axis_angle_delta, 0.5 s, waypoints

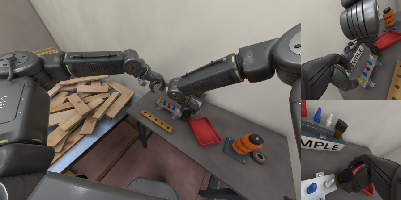R 486 -126 76, 0 0 -100, 24 -97 0, 42, tips 12 12 105, 20 66 105, 6 66 106, -9 36 47, -19 35 43. L 520 46 172, 5 -7 -100, -56 82 -8, 27, tips 13 -19 104, 20 -59 105, 6 -59 105, -8 -34 56, -18 -33 50. Base. Camera 134 15 514, 67 12 -73, 17 -98 0

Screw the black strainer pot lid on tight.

right position: -0.1 0.1 0.1; rotation: 0.01 0.00 1.00 63.3; gripper: 4.9; thumb: 0.1 -0.3 0.0; index: 0.0 0.5 0.0; middle: 0.0 0.5 -0.1; ring: 0.0 -0.2 0.6; little: 0.1 -0.1 0.4
left position: 0.0 0.0 0.0; rotation: 0.91 -0.40 0.10 0.1; gripper: 2.7; thumb: 0.0 0.0 0.0; index: 0.0 0.0 0.0; middle: 0.0 0.0 0.0; little: 0.1 0.0 -0.1
base: 0.0 0.0 0.0
